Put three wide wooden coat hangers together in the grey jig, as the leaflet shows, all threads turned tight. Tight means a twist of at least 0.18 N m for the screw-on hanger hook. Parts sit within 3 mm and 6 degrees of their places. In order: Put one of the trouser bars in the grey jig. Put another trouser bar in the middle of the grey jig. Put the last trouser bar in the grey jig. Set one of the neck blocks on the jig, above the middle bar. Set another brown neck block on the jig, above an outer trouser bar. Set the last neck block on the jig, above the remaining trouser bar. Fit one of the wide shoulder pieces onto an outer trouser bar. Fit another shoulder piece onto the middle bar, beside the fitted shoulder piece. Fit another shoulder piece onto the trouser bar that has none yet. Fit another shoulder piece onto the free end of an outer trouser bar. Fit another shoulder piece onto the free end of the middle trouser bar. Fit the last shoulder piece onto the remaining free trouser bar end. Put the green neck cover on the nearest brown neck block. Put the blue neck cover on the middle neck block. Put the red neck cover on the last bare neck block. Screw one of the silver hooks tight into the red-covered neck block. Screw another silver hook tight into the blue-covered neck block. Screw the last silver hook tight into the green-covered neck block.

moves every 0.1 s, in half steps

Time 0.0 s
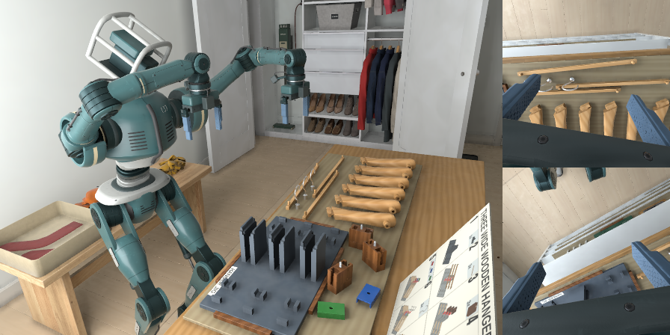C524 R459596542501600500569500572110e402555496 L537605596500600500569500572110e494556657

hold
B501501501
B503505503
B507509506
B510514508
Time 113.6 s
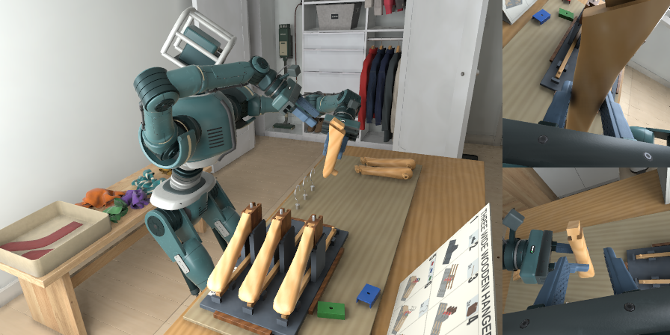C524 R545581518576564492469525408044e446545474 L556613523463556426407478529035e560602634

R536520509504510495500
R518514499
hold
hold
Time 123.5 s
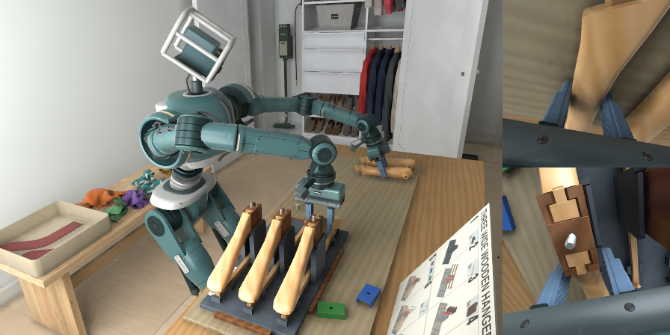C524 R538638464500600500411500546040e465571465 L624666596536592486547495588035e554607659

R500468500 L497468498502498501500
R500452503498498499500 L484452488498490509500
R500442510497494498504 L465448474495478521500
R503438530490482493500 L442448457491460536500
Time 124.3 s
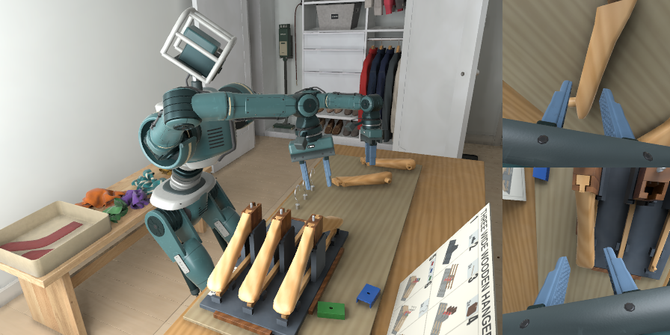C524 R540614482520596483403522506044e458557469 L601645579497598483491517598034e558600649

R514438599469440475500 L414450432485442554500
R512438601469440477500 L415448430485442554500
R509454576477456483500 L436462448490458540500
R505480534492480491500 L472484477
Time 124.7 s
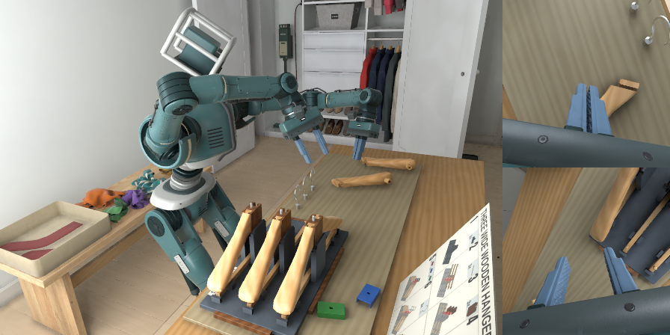C524 R542603500541588476411533468044e456549474 L586636567475592470454516587003e559601644

hold
hold
hold
R500500500500500500500 L504508508506506489540
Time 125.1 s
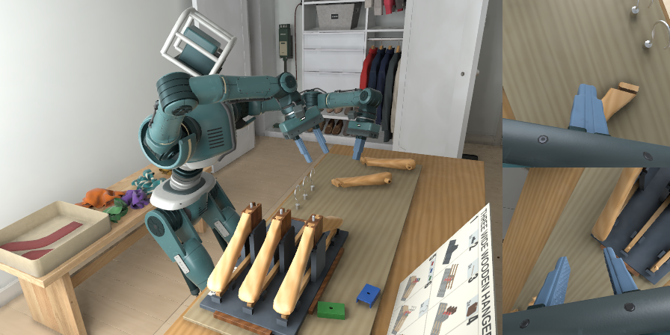C524 R543603500542588477412533466044e456549474 L586636566474591469452516586000e559601644

R500500500 L510518517512514477540
L517526525520524463540
L521532533524530453540
L526534536528532449535
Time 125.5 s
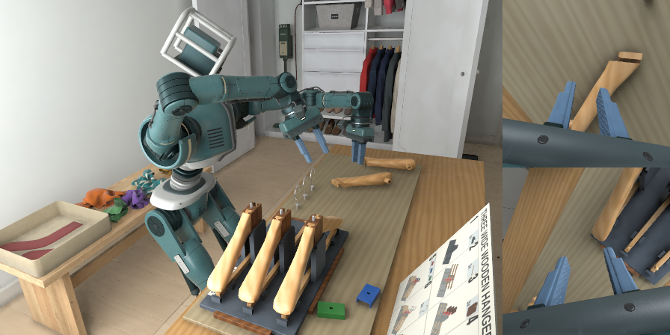C524 R543603500542588477412533466044e456549474 L589641571494599484471513595029e558600646

L527534535529532447500
L525532533528532446500
L523530532526530452500
L515528521517522467500
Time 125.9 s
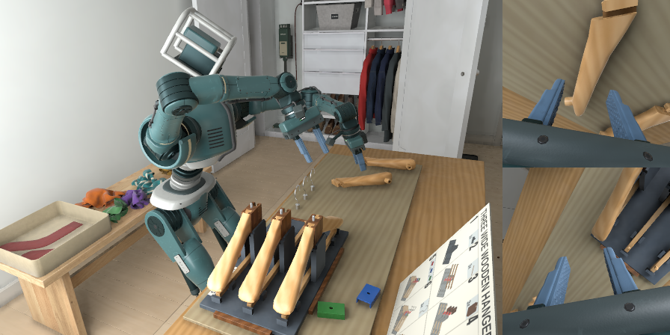C524 R543603500542588477412533466044e456549474 L595649579534594502499498600055e557600650

L507526510509510484500
L503516502
hold
L498500499500500500500
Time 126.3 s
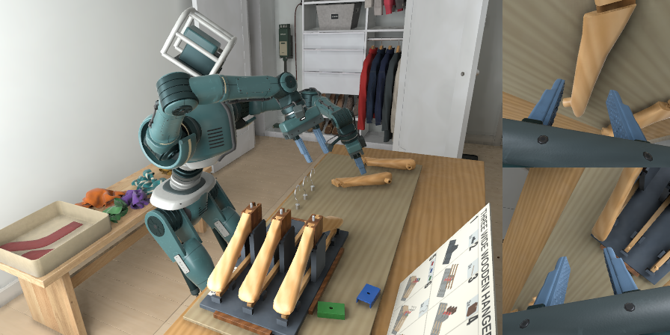C524 R543603500542588477412533466044e456549474 L595651580538593504501495600055e557601651

hold
L500502500
L504510501e500498500
L509522502
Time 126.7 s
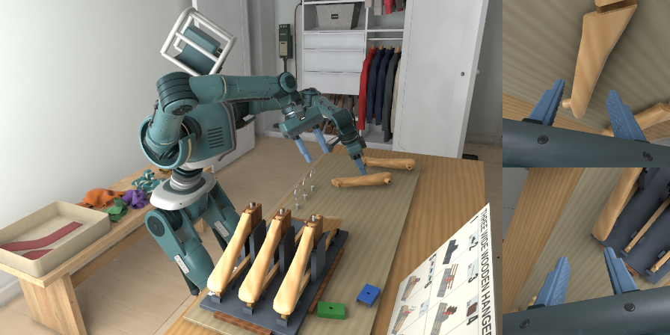C524 R543603500542588477412533466044e456549474 L595652580538592504502495600055e557601651

L514536501
L517548500
L519546501
L516538502
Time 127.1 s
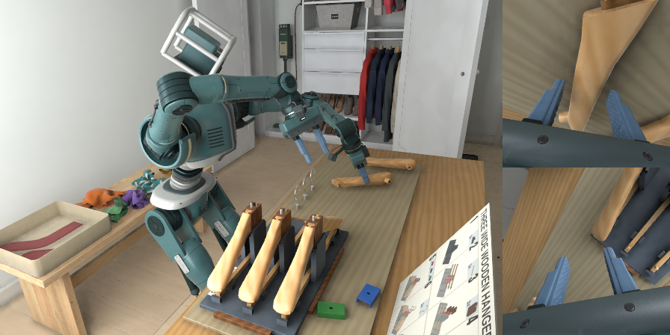C524 R543603500542588477412533466044e456548474 L599661580538593504502495600055e557604650

L512528501
L509522502
L504512501
hold
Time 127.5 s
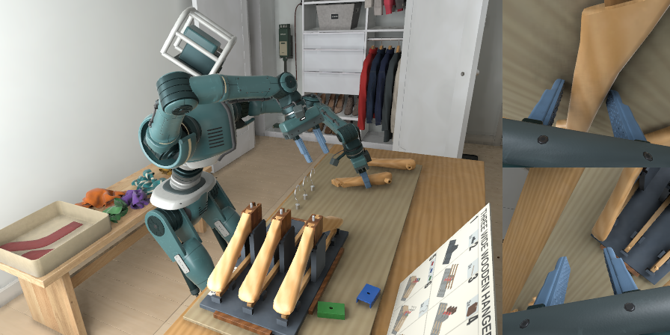C524 R543603500542588477412533466044e456548474 L601666580538592504502495600055e557607649

hold
L500500500500500500460
L500500500500500500460
L500500500500500500460
L500500500500500500460
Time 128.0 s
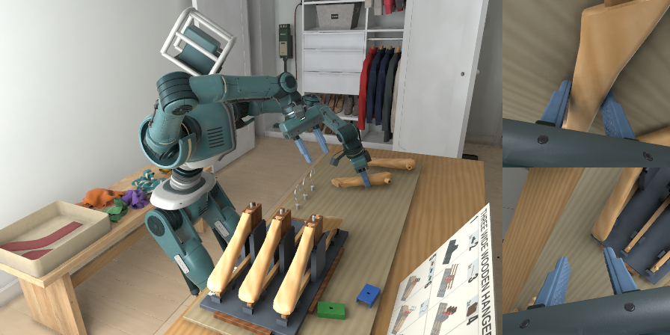C524 R543603500542588477412533466044e456548474 L601666580538592504502495600036e557607649

L500500500500500500464
hold
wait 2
R502488507495490496500 L500484500
R504474515487478491500 L497468498499498502500
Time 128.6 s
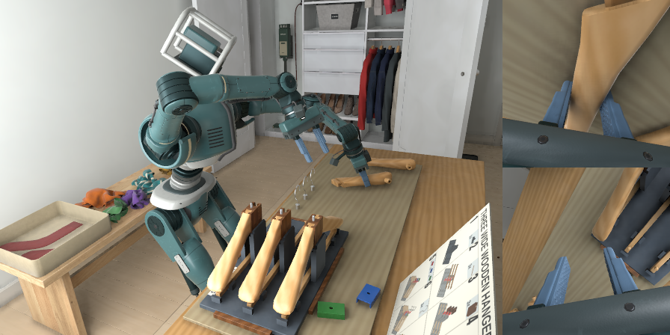C524 R543603500543587477412533465044e456548474 L601666580538593504502495600035e557606649

R507456525479462485500 L486452485496490509500e506476489
R509444534473448480500 L474444468487480521500
R510436540469442477500 L456440442479466535500
R511436543469442477500 L439440425474454545500
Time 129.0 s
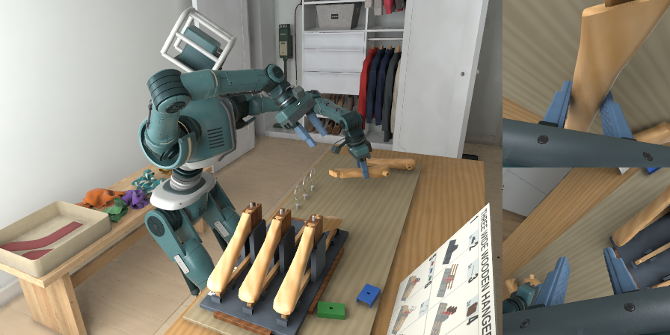C524 R545590508563575480437534430044e451547474 L595654573523597500486503599035e558602645

R516446539471446481500 L433440416472450551500
R522460534475452484500e491502496 L434440414471450553500e504494454
R526486519486470489500 L434440414469450552500
R521506505 L435436413470448550500
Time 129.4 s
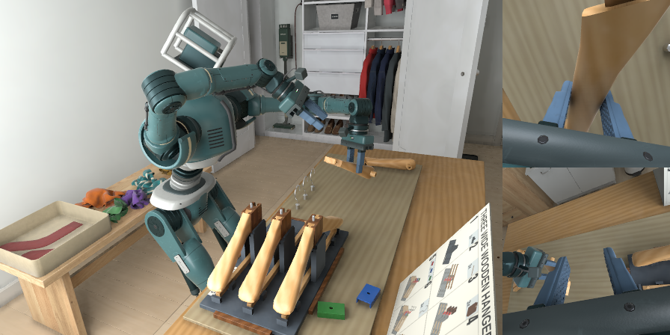C524 R549582515576564491468525409044e449547473 L581641555488597480448511584035e560601634

R513510499 L435436413472448551500
L438434412469450552500
L439432411469450552500
L441432412469448552500e499518492
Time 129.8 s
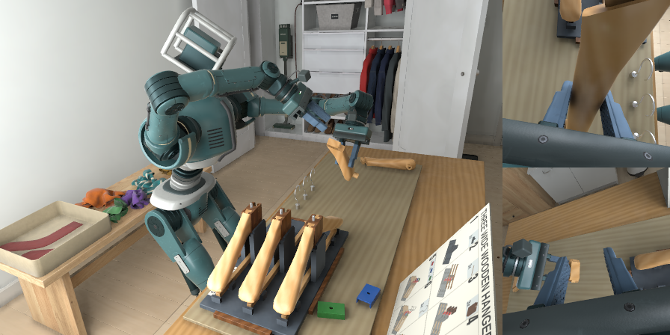C524 R551583515576564491468525409044e450548473 L567627535466581451417500557035e560605629

L444434414472450549500
L451438422474454545500
L464454441479466535500
L477472463486478522500
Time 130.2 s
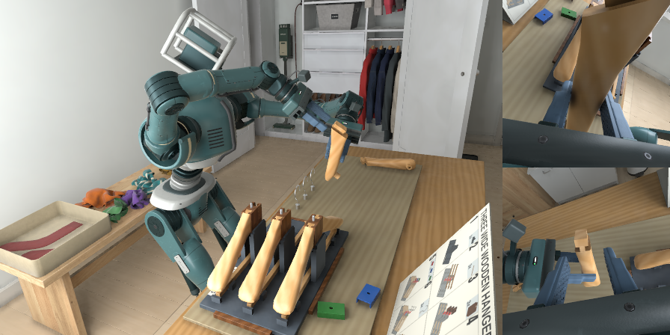C524 R550583515576564491468525409044e450548473 L558615520463559428407480531035e559609628

L490486483493488510500
hold
hold
hold
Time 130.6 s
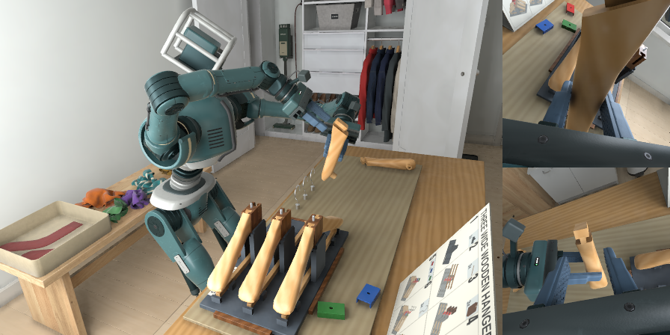C524 R551583514576564491468525409044e450548473 L556612517465554423406475525035e559610628

R511510498500500497500
R524522495
R539534494
R546540492 L500500500499500502500
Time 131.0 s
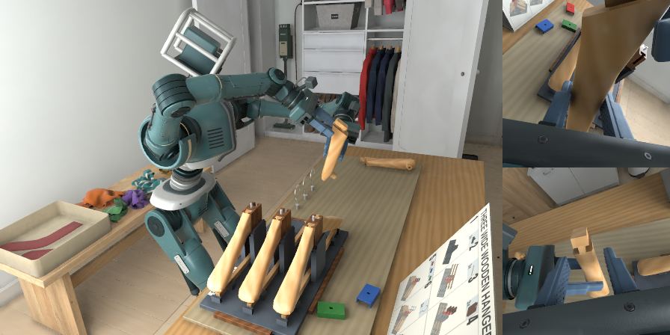C524 R557589513577563491468525409044e454549473 L556612517465554423406475525035e559610628

R539534494
R527522497501500498500
R513510499
hold
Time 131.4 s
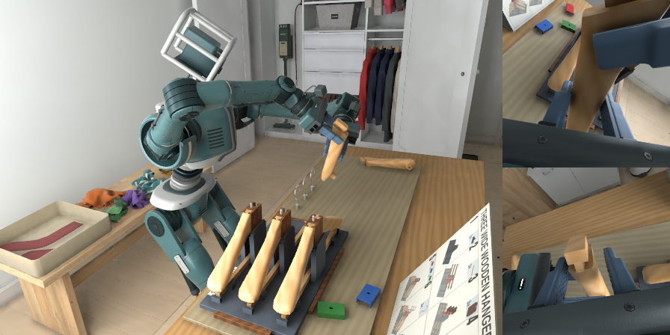C524 R562593513577563491469526409044e459552473 L556612517465553423407475525035e559610628

hold
R500500500500500500460
R500500500500500500460
R500500500500500500460
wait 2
R500500500500500500464
